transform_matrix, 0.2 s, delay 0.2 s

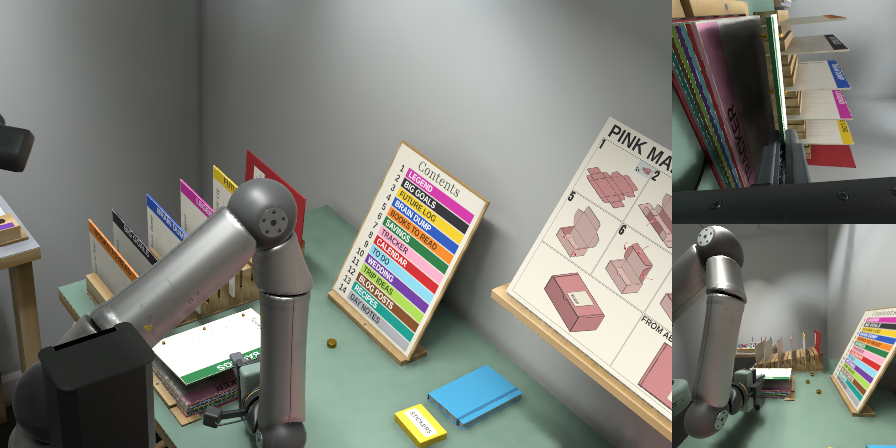R 163 -355 71, 97 -21 -13, 14 0 99, 3. Camera -1069 356 1282, 68 -49 -54, -56 -83 6
matrix: 0.203 0.138 0.969 0.163 0.979 0.003 -0.205 -0.355 -0.032 0.990 -0.134 0.071; gripper: 0.003

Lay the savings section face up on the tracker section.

matrix: 0.203 0.137 0.969 0.163 0.979 0.004 -0.206 -0.355 -0.032 0.991 -0.133 0.064; gripper: 0.000
